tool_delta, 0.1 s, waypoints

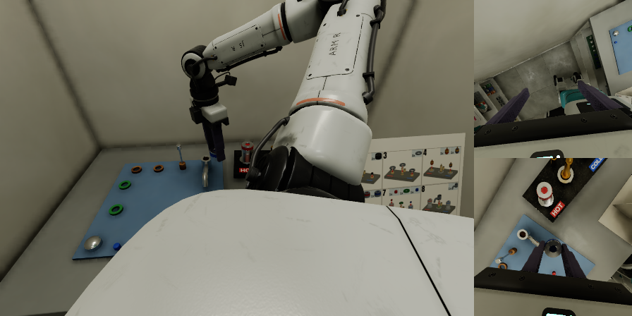R -62 363 516, 9 99 6, 53 0 -85, 43. L -278 12 -237, 0 100 0, 18 0 98, 128. Base. Head -79 37. Camera 1390, 0 60 80, 100 0 0

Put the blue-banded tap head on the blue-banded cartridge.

R577502500497501518490 L500500500500500500500 B500500500 E503500
